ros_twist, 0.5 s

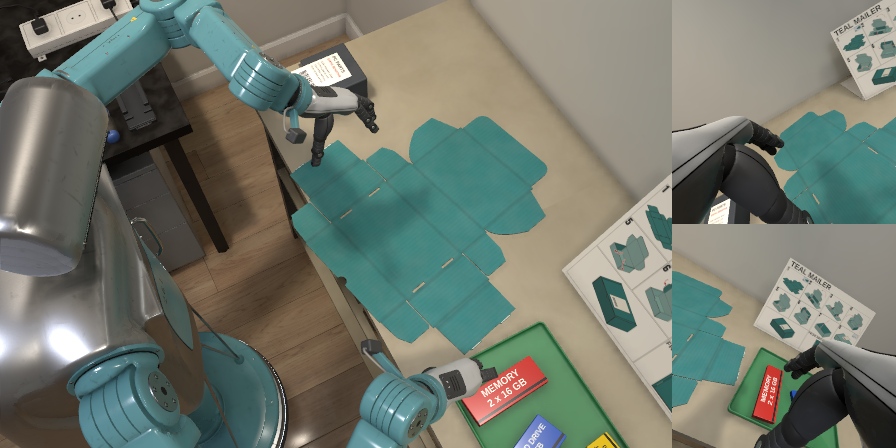R 475 -347 195, 2 19 -98, 99 -16 -1, 96, tips 15 -12 123, 21 106 124, 4 106 125. L 514 65 281, 3 -19 -98, -99 -16 0, 96, tips 15 12 123, 21 -106 124, 4 -106 125. Base. Camera 267 -524 1209, 16 44 -89, 90 -44 -6

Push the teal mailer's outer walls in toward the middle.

right_twist: {linear: {x: 0.151, y: 0.151, z: -0.108}, angular: {x: 0.34, y: -0.02, z: -0.27}}
right_gripper: {position: 0.096}
right_thumb: {thumb_x: 0.000, thumb_y: 0.000, thumb_z: 0.000}
right_index: {index_x: 0.000, index_y: 0.000, index_z: 0.000}
right_middle: {middle_x: 0.000, middle_y: 0.000, middle_z: 0.000}
left_twist: {linear: {x: 0.043, y: 0.084, z: -0.177}, angular: {x: -0.35, y: -0.01, z: 0.30}}
left_gripper: {position: 0.096}
left_thumb: {thumb_x: 0.000, thumb_y: 0.000, thumb_z: 0.000}
left_index: {index_x: 0.000, index_y: 0.000, index_z: 0.000}
left_middle: {middle_x: 0.000, middle_y: 0.000, middle_z: 0.000}
cmd_vel: {linear: {x: 0.000, y: 0.000}, angular: {z: 0.000}}
